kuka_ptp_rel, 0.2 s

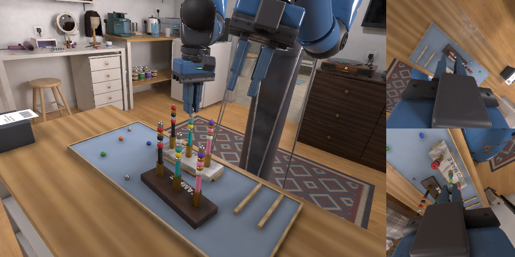R joints -30 11 94 0 -104 141, 447 -4 180, 0 0 -100, -93 36 0, 11. L joints -3 14 111 -1 -104 33, 565 190 305, 34 0 -94, 46 -87 17, 23. Torso joints 827. Base. Camera 892 354 404, -71 -55 -45, -64 77 7

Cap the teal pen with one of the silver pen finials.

R: PTP_REL {A1 -0.05, A2 -0.20, A3 0.26, A4 0.09, A5 -0.10, A6 17.04}
R: GRIP(8.9)
